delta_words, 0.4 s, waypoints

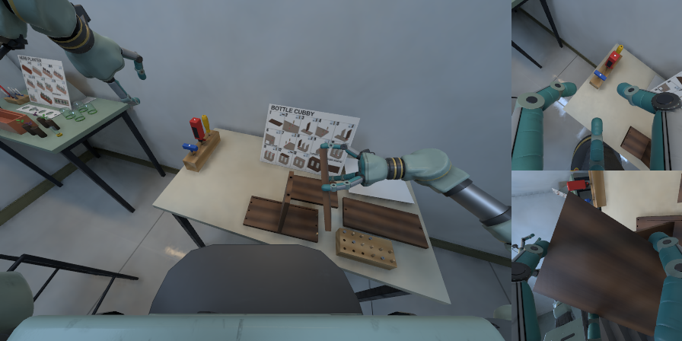R 216 396 343, -91 33 24, 8 72 -69, 142, tips 0 -74 146, 76 36 144, -74 36 145. L -337 196 471, -10 80 60, 65 -41 65, 64, tips 0 40 146, 35 -20 146, -35 -20 147. Base. Head 0 49. Camera 686, 0 75 66, 100 0 0

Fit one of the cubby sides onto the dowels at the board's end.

R right 23 down 34 near 36 tipaway 29 ccw 6 tipleft 6 close 13t501505501i452491506m548490505 L right 0 tipaway 0 open 1t500500500i500500500m500500500 B500500500
